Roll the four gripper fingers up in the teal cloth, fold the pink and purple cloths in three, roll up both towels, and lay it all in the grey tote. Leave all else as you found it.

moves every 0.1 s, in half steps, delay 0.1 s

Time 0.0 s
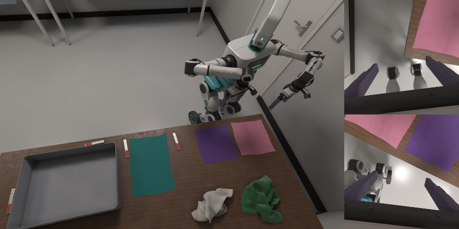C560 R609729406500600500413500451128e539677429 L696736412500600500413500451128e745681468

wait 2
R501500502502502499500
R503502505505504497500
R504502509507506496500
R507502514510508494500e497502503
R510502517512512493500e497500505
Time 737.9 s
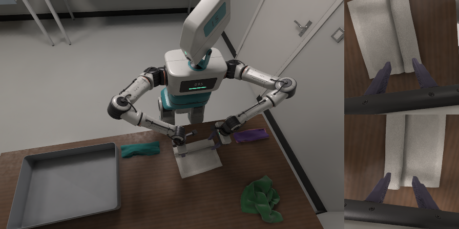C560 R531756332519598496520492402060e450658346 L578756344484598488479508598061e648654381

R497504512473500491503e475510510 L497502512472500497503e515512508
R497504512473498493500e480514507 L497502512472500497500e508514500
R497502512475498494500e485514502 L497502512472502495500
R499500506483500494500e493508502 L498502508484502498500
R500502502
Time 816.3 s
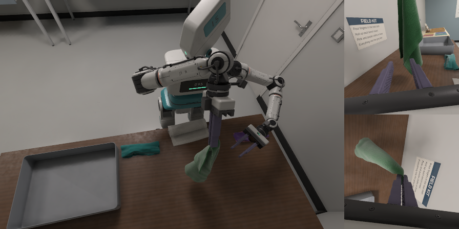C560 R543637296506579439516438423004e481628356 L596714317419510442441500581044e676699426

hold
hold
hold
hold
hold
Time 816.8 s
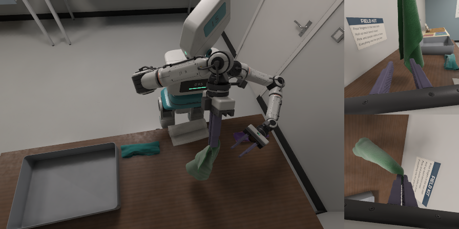C560 R543637296506579439516438423004e481628356 L596714317419510442441500581044e676699426

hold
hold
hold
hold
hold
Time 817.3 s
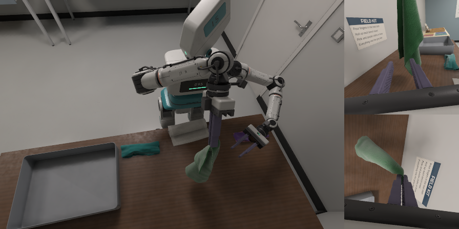C560 R543637296506579439516438423004e481628356 L596714317419510442441500581044e676699426

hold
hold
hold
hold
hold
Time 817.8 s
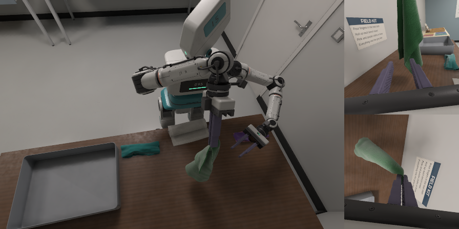C560 R543637296506579439516438423004e481628356 L596714317419510442441500581044e676699426

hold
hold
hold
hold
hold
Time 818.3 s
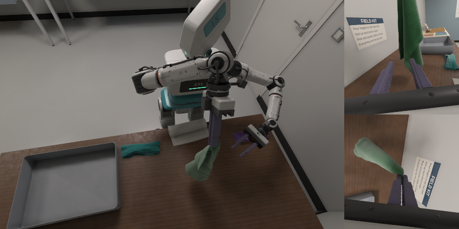C560 R543637296506579439516438423004e481628356 L596714317419510442441500581044e676699426

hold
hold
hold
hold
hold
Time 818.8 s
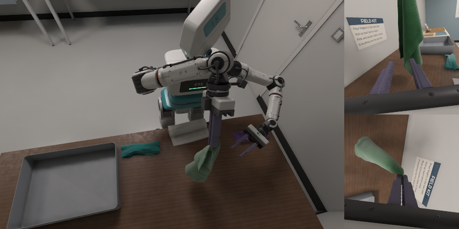C560 R543637296506579439516438423004e481628356 L596714317419510442441500581044e676699426

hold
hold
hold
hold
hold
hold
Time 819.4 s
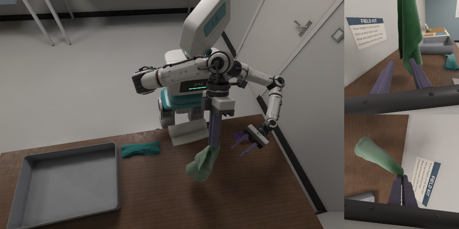C560 R543637296506579439516438423004e481628356 L596714317419510442441500581044e676699426

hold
R500500500500498502500
R500500500499488506500 L500498500
R500500500499478512500 L500494502500498500500
R498498500499476514500 L498492501500496500500
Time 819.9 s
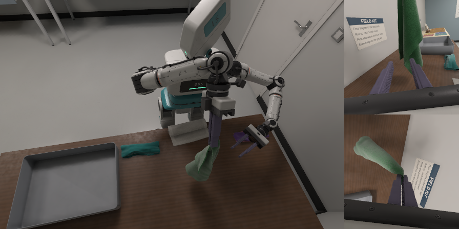C560 R543637296507579439526439425004e480629356 L596714317420510441441500581044e676698427

R500498500499474514500 L498494501e500504506
R500500500499474514500 L500494500500498500500e499506504
R500500500499476514500 L500494502500498500500e499504504
R500500500496476516500 L498492501500496500500e500500506
R500500502496476516500 L498492501e500502506
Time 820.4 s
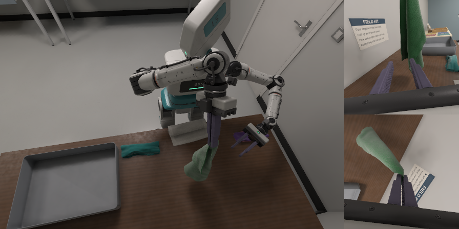C560 R543637296511579439551443435004e478629355 L596712317422510439439500579044e676699428

R500500500499476514500 L500494502500498500500e499504504
R502500500499476514500 L498494501500498500500e500502506
R502500500496478516500 L498494500e501500504
R500498500496478516500 L500492500500496500500e501500504
R500498500496478516500 L500494502e500502506
